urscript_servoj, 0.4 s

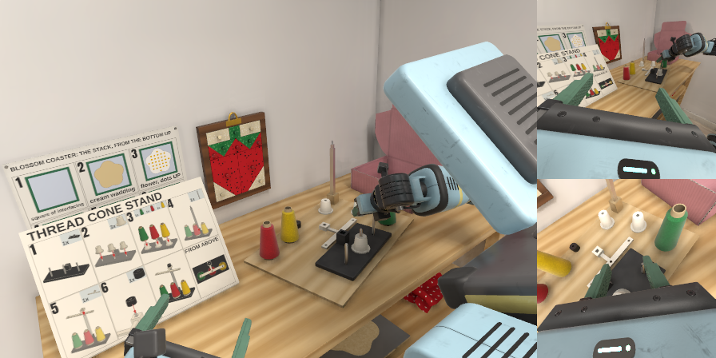R joints 112 28 -75 105 -149 105 87, 637 -171 116, 69 -33 -65, -43 -90 0, 56. L joints 21 49 58 122 120 -69 132, 406 425 266, 72 -69 -7, -68 -68 -27, 110. Torso joints 298. Base. Camera 25 543 633, 77 -49 -40, -56 -82 -8
servoj([1.9502, 0.4954, -1.3088, 1.8291, -2.6047, 1.8285, 1.5257]) # right
rq_move(125) # right
servoj([0.3716, 0.8529, 1.0054, 2.1284, 2.0913, -1.2093, 2.3055]) # left
rq_move(0) # left
set_torso([0.298])
set_base([0.000, 0.000, 0.0000])

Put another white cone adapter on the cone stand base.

servoj([2.1328, 0.3384, -1.5544, 1.2921, -2.4516, 1.7542, 1.7305]) # right
servoj([0.3707, 0.8508, 1.0045, 2.1283, 2.0909, -1.2101, 2.3035]) # left
set_base([0.000, 0.000, -0.0001])
